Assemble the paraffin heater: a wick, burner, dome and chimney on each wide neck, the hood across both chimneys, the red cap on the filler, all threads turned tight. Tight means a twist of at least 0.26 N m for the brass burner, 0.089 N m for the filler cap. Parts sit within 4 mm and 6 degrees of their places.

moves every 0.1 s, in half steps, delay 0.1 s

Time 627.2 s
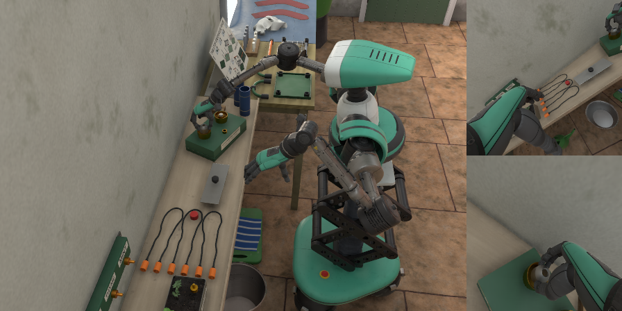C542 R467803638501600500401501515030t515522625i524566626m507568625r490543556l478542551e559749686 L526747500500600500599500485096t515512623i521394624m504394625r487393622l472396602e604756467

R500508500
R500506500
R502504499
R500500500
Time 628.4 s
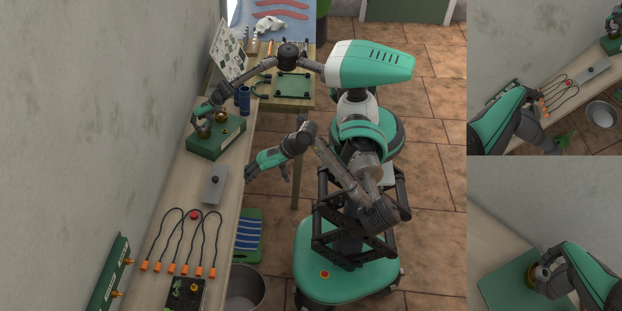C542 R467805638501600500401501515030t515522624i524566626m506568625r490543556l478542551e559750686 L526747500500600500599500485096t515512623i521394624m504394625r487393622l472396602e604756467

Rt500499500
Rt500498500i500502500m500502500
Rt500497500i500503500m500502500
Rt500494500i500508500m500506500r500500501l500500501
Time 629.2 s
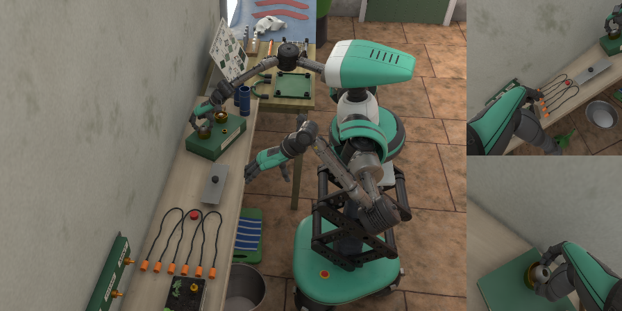C542 R467805638501600500401501514053t515512624i524580625m506581625r490540560l478540554e559750686 L526747500500600500599500485096t515512623i521394624m504394625r487393622l472396602e604756467

R500496500t500503500i500498500m500498500l501498503
R502482499t500505500i500494500m500496500r500500502l501499503
R502470504r500500502
R501460517r500500502
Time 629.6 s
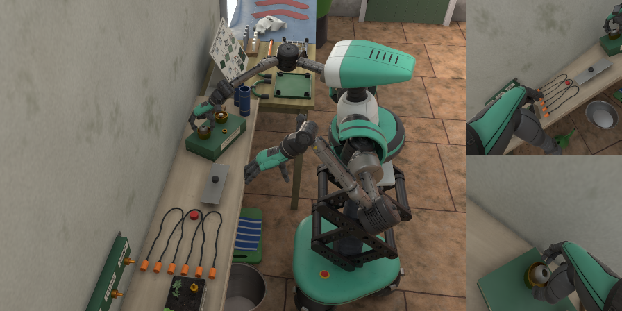C542 R467804638501600500401501514053t515513624i523581625m506580625r490540563l479538557e559749686 L526747500500600500599500485096t515512623i521394624m504394625r487393622l472396602e604756467

R504458538503500501500r500500502l500500501
R506466567506500499500l500500501
R509478593506500499500e533490544
R512488604506500499500e537496549
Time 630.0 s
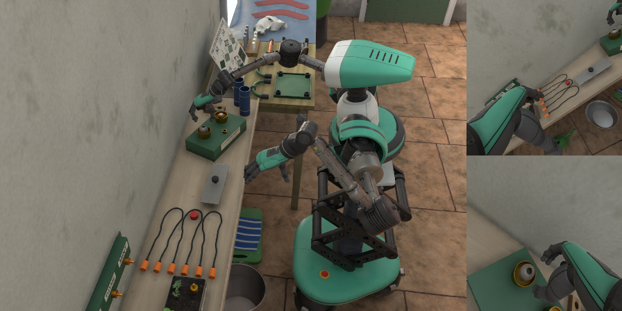C542 R467796646501600502401500514050t515514624i523579625m506579625r490540566l479538559e562747690 L526747500500600500599500485096t515512623i521394624m504394625r487393622l472396602e604756467

R513494606508500499500e538502546
R510500605508500499500e536506541
R510504605506500499500e534504537
R511508607506502499500e533506534
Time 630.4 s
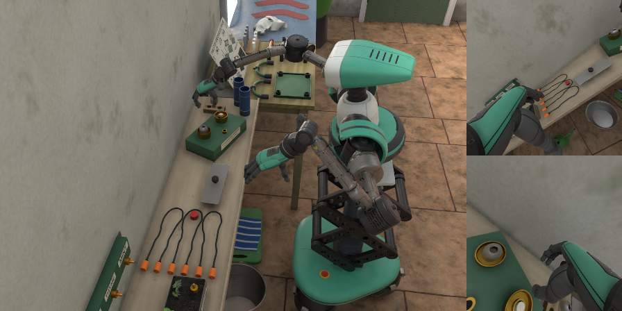C542 R470794671501600508401500514050t515514624i523579625m506579625r490540566l479539559e572747702 L526747500500600500599500485096t515512623i521394624m504394625r487393622l472396602e604756467

R511512607508502499500e531510530
R512518604508500499500e529510526
R511524603506500499500
R509524603506500499500
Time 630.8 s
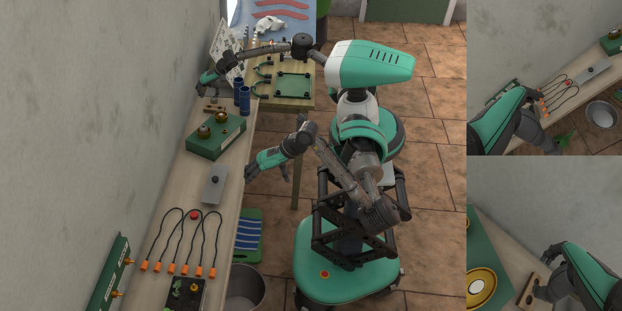C542 R473798694502599513401500515050t515514624i523579625m506579625r490540566l479539559e579749708 L526747500500600500599500485096t515512623i521394624m504394625r487393622l472396602e604756467

R509532599508500499500
R510540592508500499500
R509548579506500499500
R506550558504500500500
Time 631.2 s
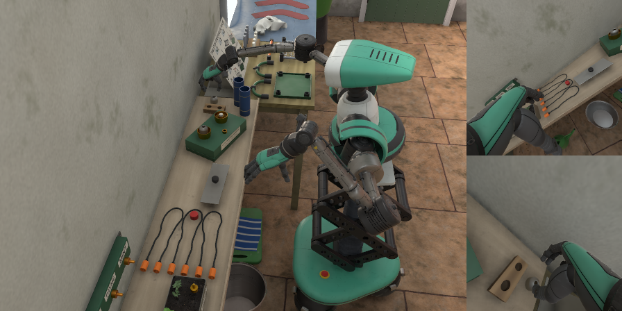C542 R475804713503598517401500515050t515514624i523579625m506579625r490540566l479539559e581753710 L526747500500600500599500485096t515512623i521394624m504394625r487393622l472396602e604756467

R504546538504500500500e501510502
R501534517
R500520504
hold
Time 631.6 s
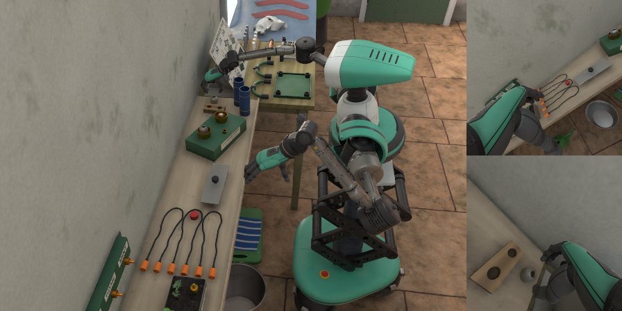C542 R475814723503598520401500515050t515514624i523579625m506579625r490540566l479539559e582756711 L526747500500600500599500485096t515512623i521394624m504394625r487393622l472396602e604756467

R502502499
hold
hold
hold
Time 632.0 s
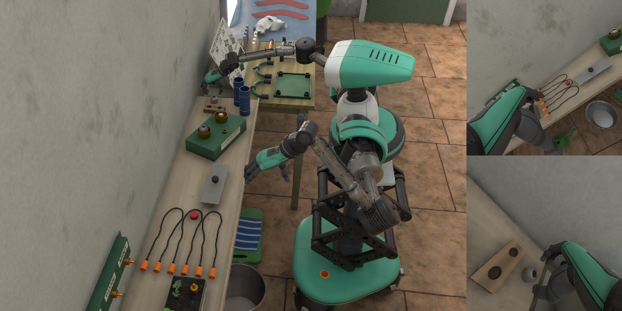C542 R476815723503598520401500515050t515514624i523579625m506579625r490540566l479539559e582756711 L526747500500600500599500485096t515512623i521394624m504394625r487393622l472396602e604756467

R500512500
R498524501
R498536501
R500540500
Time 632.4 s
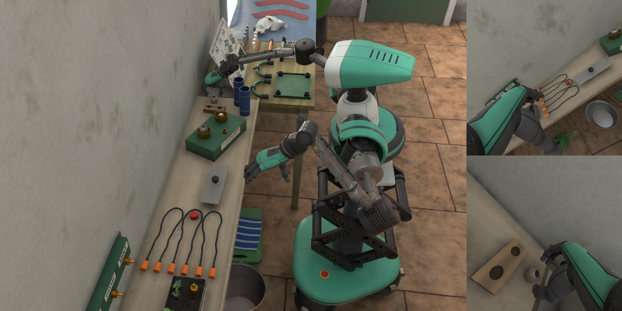C542 R475818723503598520401500515050t515514624i523579625m506579625r490540566l479539559e581757711 L526747500500600500599500485096t515512623i521394624m504394625r487393622l472396602e604756467

R502534499
R500522500
hold
hold
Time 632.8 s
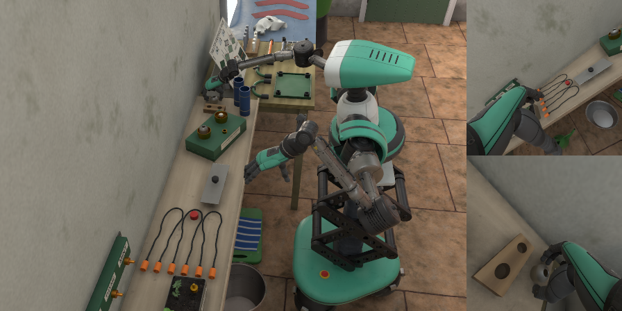C542 R475825723503598520401500515050t515514624i523579625m506579625r490540566l479539559e581760710 L526747500500600500599500485096t515512623i521394624m504394625r487393622l472396602e604756467

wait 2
Rt500503500i500498500m500497500
R500500500500498500500t500505500i500495500m500495500
Rm500495500
R502500499500498500500t500504500i500496500m500495500
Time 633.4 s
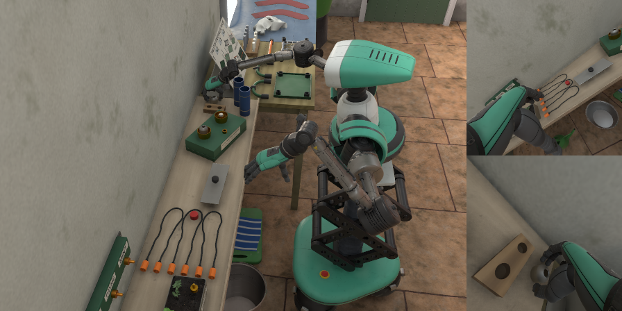C542 R475825723503598520401500514043t515518624i523576625m506575625r490540566l479539559e581760710 L526747500500600500599500485096t515512623i521394624m504394625r487393622l472396602e604756467

Rt500504500i500496500m500495500
R500498500500498500500i500496500m500495500
Rt500504500i500496500m500495500
R500500500500498500500t499504500i500496500m500495500
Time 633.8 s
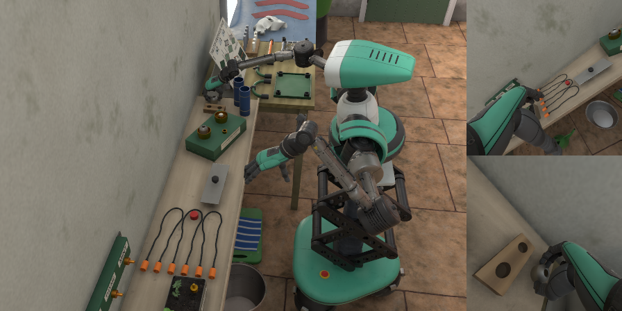C542 R475825723503598520401500513034t516521624i523571625m506570626r490540566l479539559e581760710 L526747500500600500599500485096t515512623i521394624m504394625r487393622l472396602e604756467

Rt499499500i500496500m500500499
Ri500496500
Ri500496500m500501499
Rt501506499i500500499m500497500
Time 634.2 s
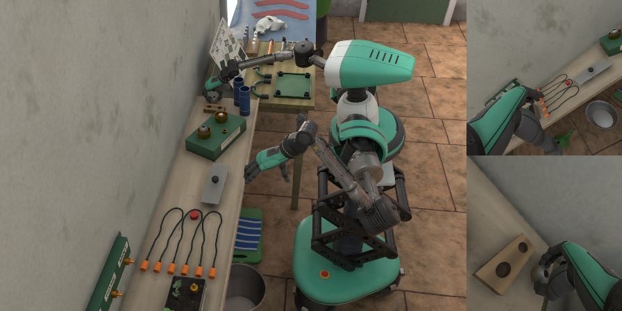C542 R475825723502598520401500512033t515520625i523567625m506569625r490540566l479539559e581760711 L526747500500600500599500485096t515512623i521394624m504394625r487393622l472396602e604756467

Rt501511498i500499499m500495499r500500498l500501498
R500500500500498500500t501509499m500496500r500500497
Rt501508499m500496499l501500497
Rt501509499i499497500m500495499r500500497l501501498
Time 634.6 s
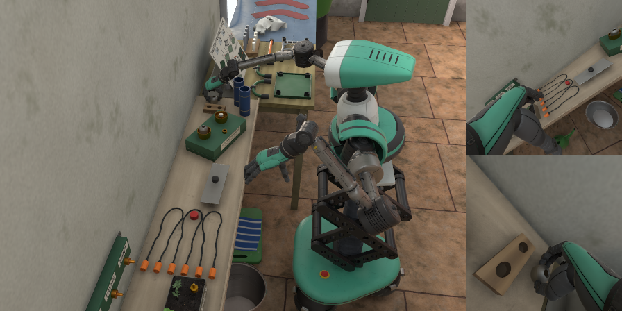C542 R475825723502598520401500511031t515522624i524568625m506569625r490540563l479539556e581760711 L526747500500600500599500485096t515512623i521394624m504394625r487393622l472396602e604756467

Ri499496499r500500497l501501498
Rl500500498
Rt500509498i500496499r500500497l500500498
R502498499m500495498l500500498
R502488499
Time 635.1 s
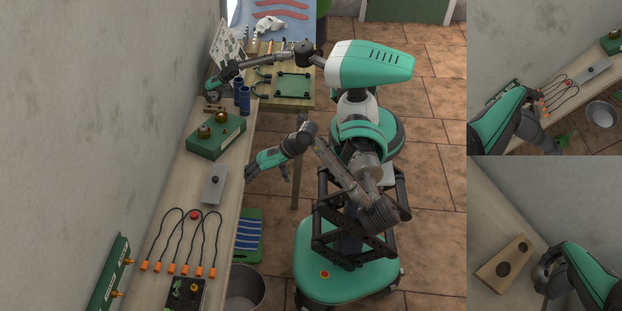C542 R475825723502598520401500511030t515523624i524568625m506569625r490540559l479540554e581760711 L526747500500600500599500485096t515512623i521394624m504394625r487393622l472396602e604756467

R502476499r500501498l500501498
R501454488
R504434474
R508426455r499501499l500501499e509466505
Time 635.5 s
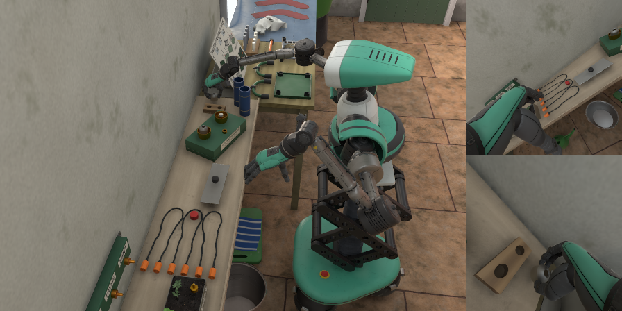C542 R476818721502598520401500511030t515522624i524567625m507569625r490541558l479541552e582759711 L526747500500600500599500485096t515512623i521394624m504394625r487393622l472396602e604756467

R511430436500502500500
R513440422
R516450414502502499500t501511498i499496499m499494498r500501499
R516458408t501512497i499495499m499493497
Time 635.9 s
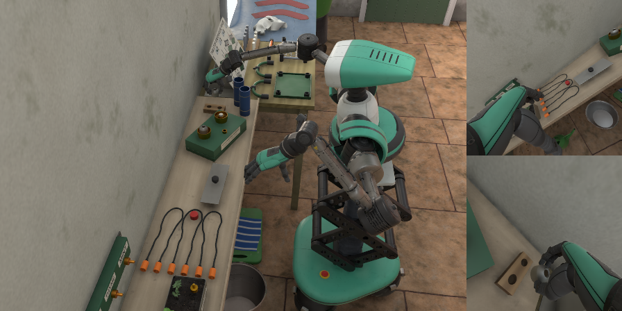C542 R478804706502598520401500512030t515522624i524567625m507569625r490542557l478542551e584752712 L526747500500600500599500485096t515512623i521394624m504394625r487393622l472396602e604756467

R517466405500502500500t501513497r500501499e489478490
R518474402m500493498e483480486
R518480402499502498500e479484483
R517490405499502498500e476486480
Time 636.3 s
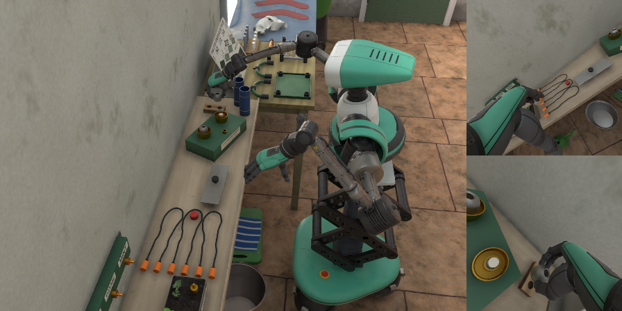C542 R482797686502598521401499513030t515523624i523567625m506568625r490542556l478542551e582748710 L526747500500600500599500485096t515512623i521394624m504394625r487393622l472396602e604756467

R515494410e475486478
R513504426
R510512443
R508518468
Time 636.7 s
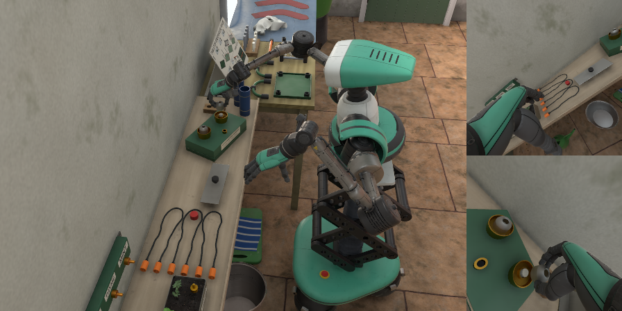C542 R485797668503598521401500514030t515523624i523567625m506568625r490542556l478542551e577746706 L526747500500600500599500485096t515512623i521394624m504394625r487393622l472396602e604756467

R502516486
hold
R500502500
hold
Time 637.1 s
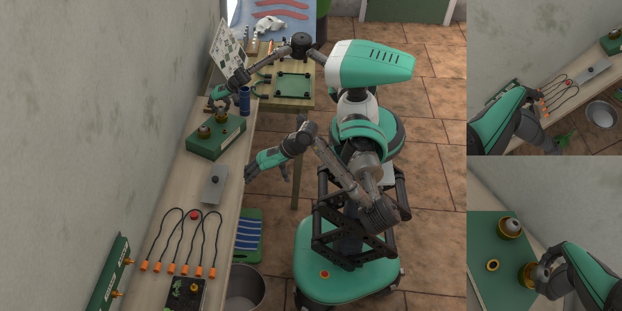C542 R485800665503598521401500514030t515523624i523567625m506568625r490542556l478542551e575747705 L526747500500600500599500485096t515512623i521394624m504394625r487393622l472396602e604756467

Rt499512498r500501500
R500500500500502500500
hold
hold
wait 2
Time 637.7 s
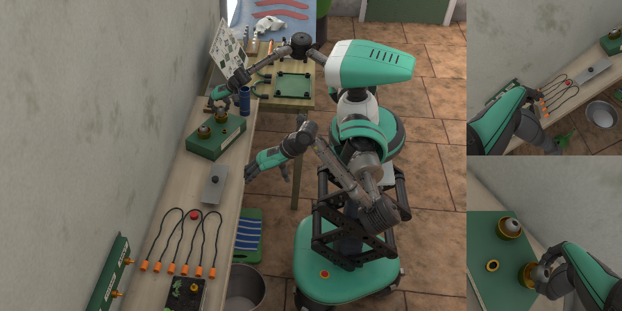C542 R485800665503598521401500515030t514523624i523567625m506568625r490543556l478542551e575747705 L526747500500600500599500485096t515512623i521394624m504394625r487393622l472396602e604756467

R499502498502500499500
R499506498
R500510500503500501500t501513497m500492497
R500510500
R500510500
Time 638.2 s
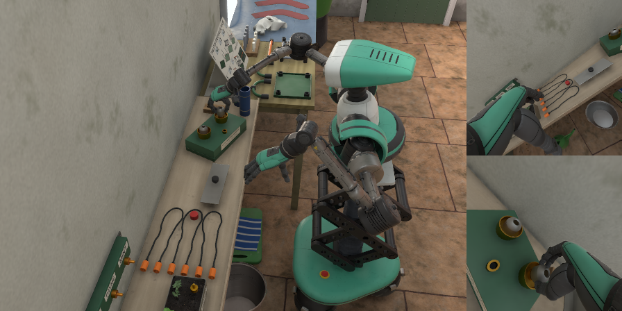C542 R485801665503597522401500515030t514523624i523567625m506568625r490543556l478542551e574747704 L526747500500600500599500485096t515512623i521394624m504394625r487393622l472396602e604756467

R500508500
R500508500
R500510500
R500510500
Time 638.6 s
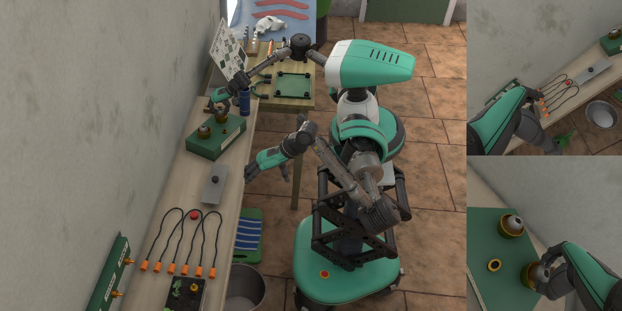C542 R485803665503597522401500515030t514523624i523567625m506568625r490543556l478542551e574748704 L526747500500600500599500485096t515512623i521394624m504394625r487393622l472396602e604756467

R501510502
R501510502
R500498500
R500498500
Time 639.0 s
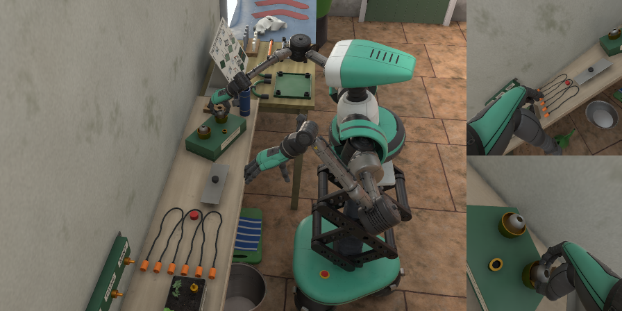C542 R485805665503597522401499515030t514522624i523566625m506568625r490543556l478542551e574749704 L526747500500600500599500485096t515512623i521394624m504394625r487393622l472396602e604756467

hold
hold
Rt502513497
hold
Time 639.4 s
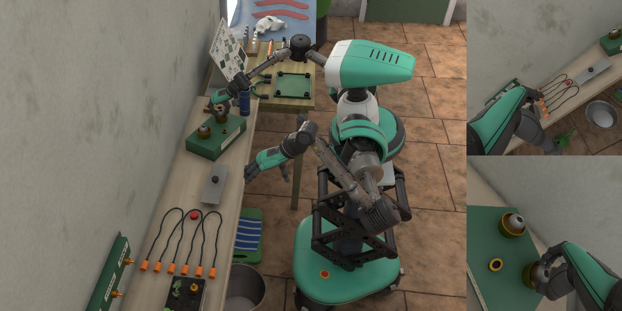C542 R485805665503597522401500515030t514522624i523567625m506568625r490543556l478542551e574749704 L526747500500600500599500485096t515512623i521394624m504394625r487393622l472396602e604756467

Rt501510498i500497499m500494498
R500500500500498500500t500503500i500499500m500498500
Rt499500500i500501500m500501500
Rt499499500i500502500m500502500
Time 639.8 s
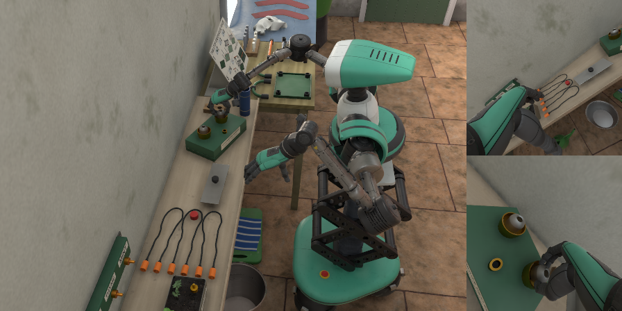C542 R485805665503597522401500514031t515522624i524567625m506568625r490543556l478542551e574749704 L526747500500600500599500485096t515512623i521394624m504394625r487393622l472396602e604756467

Rt499498500i500503500m500502500
Rt500497500i500504500m500502500
Rt500493500i500508501m500506500r500499501l500499501
Rt500490500i500513501m500508500r500500503l500500503
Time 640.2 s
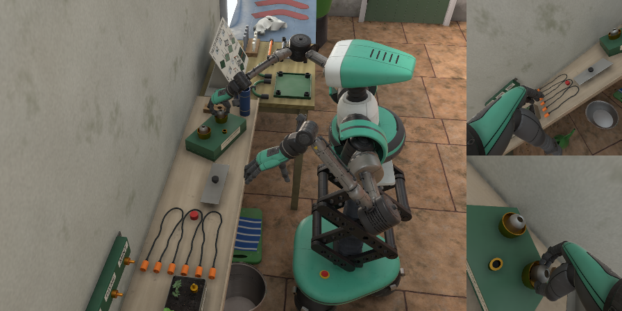C542 R485805665503597522401500514033t514521624i523568624m506571625r490543556l478542551e574749704 L526747500500600500599500485096t515512623i521394624m504394625r487393622l472396602e604756467

Rt501489500i500515501r500498506l500499503
Rt501489500i501516501r500499503l501498506
Rt500497500i502517501r500497504
R496502502t500502500i502516500r500499505l500500503
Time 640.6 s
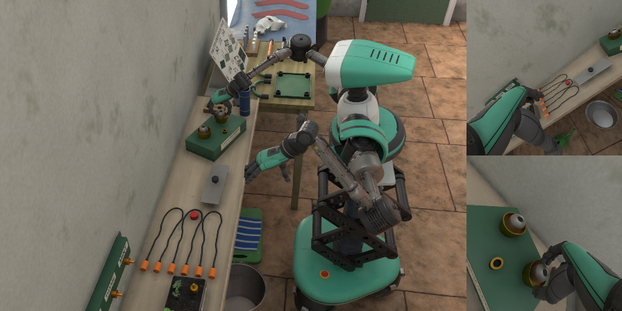C542 R485804665503597522401500514049t515512624i522573625m507578625r490541561l478540555e574749704 L527747500500600500599500485096t515512623i521394624m504394625r487393622l472396602e604756467

Rt500504500i502516500l500500502
Ri502515500r500500502
Rr500500501
Rl501500501
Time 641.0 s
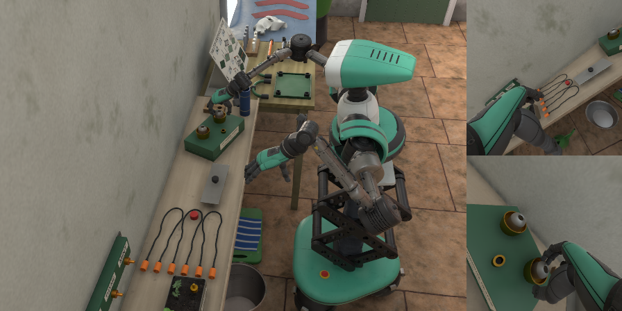C542 R485804665503597522401500514050t515514624i523580625m506579625r490540565l478539559e574749704 L526747500500600500599500485096t515512623i521394624m504394625r487393622l472396602e605756467

Ri502510501
Rt500499500i502512500m500501500
R497494499t500493500i502518499m500508500
R498482501t500492500i501520499m500510500
R501458508497500499500i501518498
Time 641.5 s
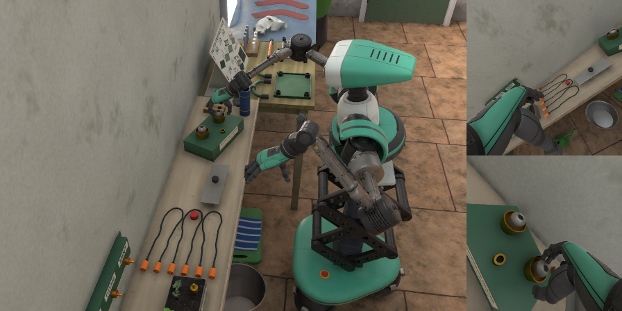C542 R485803665503597522401500514061t515511624i525591625m507584625r490540566l479539560e574749704 L526747500500600500599500485096t515512623i521394624m504394625r487393622l472396602e604756467

R512438517494500501500i499495500m500502500
R532432536490500502500i499488501m500499500
R551440560487500501500
R560454576487500499500i499494501e585500552
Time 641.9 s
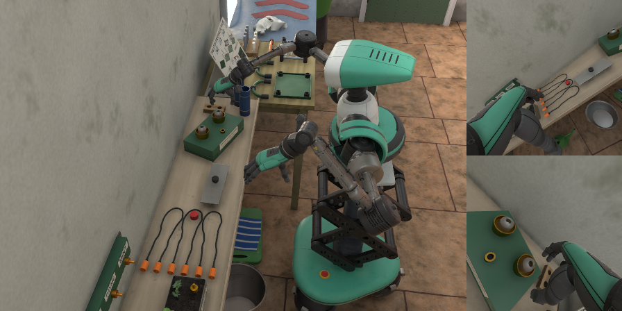C542 R489791670502598517401500514068t515506624i524590625m507588625r490540566l479539560e580746708 L526747500500600500599500485096t515512623i521394624m504394625r487393622l472396602e604756467

R565468581487500499500e595508550
R566480580486500502500e596518543
R566488578486502502500
R557498569489502500500
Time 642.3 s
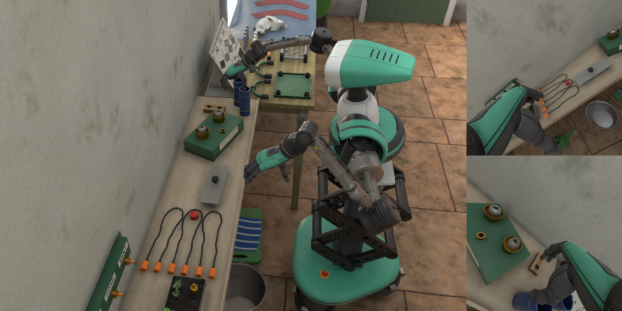C542 R504785687500600507401499514066t515506624i523587626m507588625r490540566l479539560e600748719 L526747500500600500599500485096t515512623i521394624m504394625r487393622l472396602e605756467

R545506556491500500500
R530510537493500499500
R516512521
R506510508
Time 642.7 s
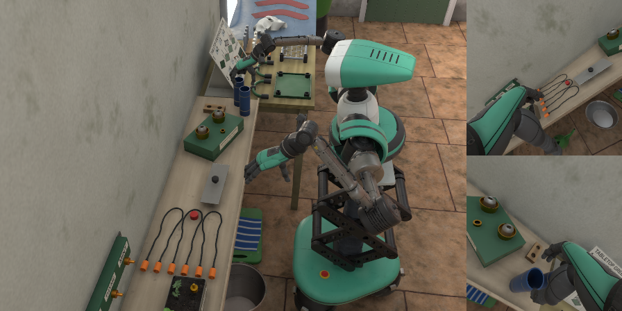C542 R512786697500600500401500515066t515506624i523587626m507588625r490540566l479539560e614753723 L526747500500600500599500485096t515512623i521394624m504394625r487393622l472396602e605756467

hold
hold
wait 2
R500508500
R502518499
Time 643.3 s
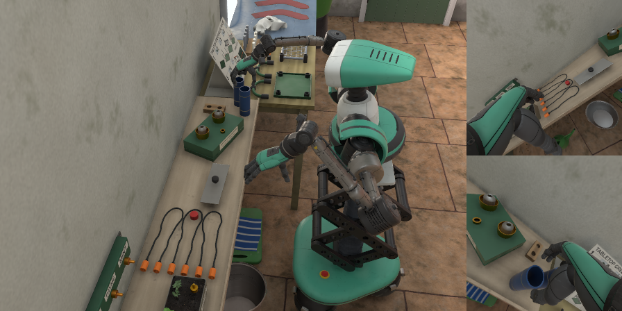C542 R513787698501600500401500515066t515506624i523587626m507588625r490540566l479539560e615754723 L526747500500600500599500485096t515512623i521394624m504394625r487393622l472396602e605756467

R502532499
R500542500498500501500
R500540500
R501532502500500500500
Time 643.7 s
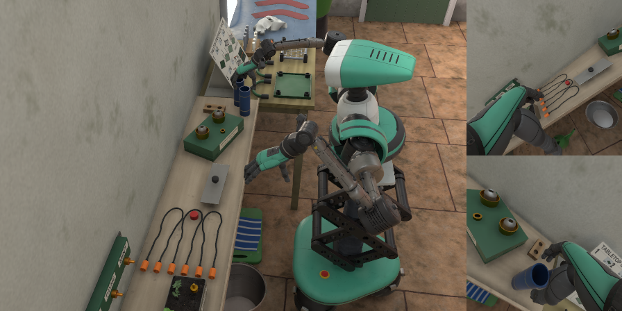C542 R513794698500600500401500515066t515506624i523587626m507588625r490540566l479539560e616755723 L526747500500600500599500485096t515512623i521394624m504394625r487393622l472396602e605756467

R500522500
R500514500
R500506500
R502502499
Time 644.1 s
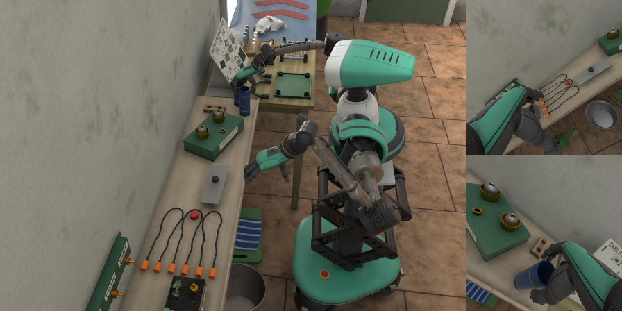C542 R513799698500600500401500515066t515506624i523587626m507588625r490540566l479539560e617756723 L526747500500600500599500485096t515512623i521394624m504394625r487393622l472396602e605756467

hold
hold
R500500500500498500500t500503500i500498500m500497500
Rt500506500i500496500m500495500
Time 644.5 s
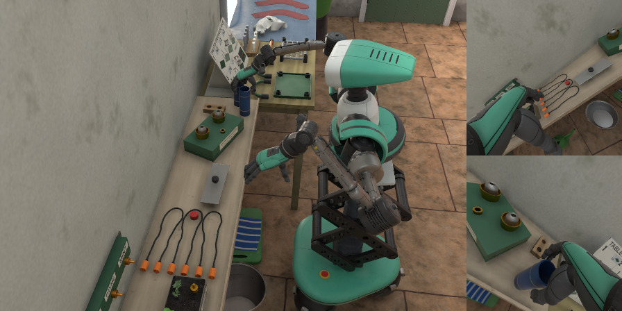C542 R513799698500600500401500515066t515506624i523587626m507587625r490540566l479539560e617756723 L526747500500600500599500485096t515512623i521394624m504394625r487393622l472396602e605756467

R500498500500498500500m500495500
R500498500500498500500t500505500i500496500m500495500
R500498500500498500500t500505500i500495500m500495500
R501500502500498500500m500495500
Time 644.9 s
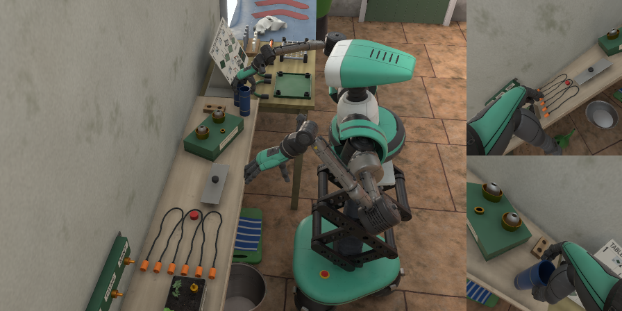C542 R513799698500600500401500513052t515513624i523581626m506580625r490540566l479539560e617756723 L526747500500600500599500485096t515512623i521394624m504394625r487393622l472396602e605756467

R501500502500498500500t500504500i500495500m500495500
R500500500500498500500t500504500i500495500m500495500
Rt500499500i500495500m500500499
Ri500498500
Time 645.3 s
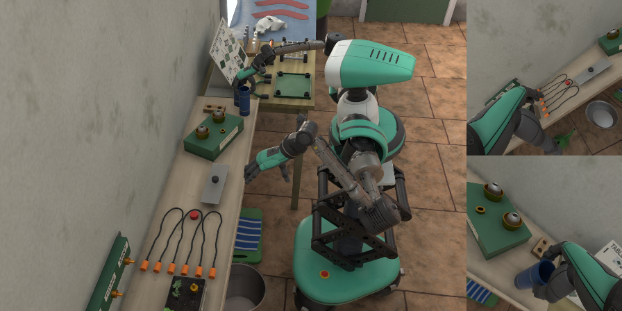C542 R513799698500600500401500512047t515515624i523576626m506577626r490540566l479539560e617756723 L526747500500600500599500485096t515512623i521394624m504394625r487393622l472396602e605756467

Rt501516498i500493499m500492498r500500499l500500499
Rt502533492i499486497m499484496r500500497l500500497
Rt504543485i498479494m499479493
R500500500500498500500r500500497
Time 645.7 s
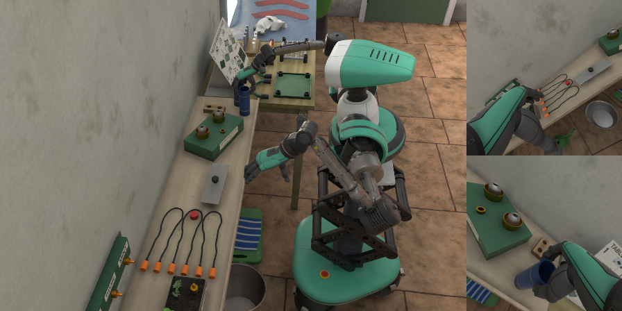C542 R513799698500600500401500511043t516517624i524575626m506576625r490540564l479539558e617756723 L526747500500600500599500485096t515512623i521394624m504394625r487393622l472396602e605756467

Rt504542485i498478494m500478493r500500497l501500498
Rl501501498
Rt503541485r500500497l501501498
Rr500500497l500500498
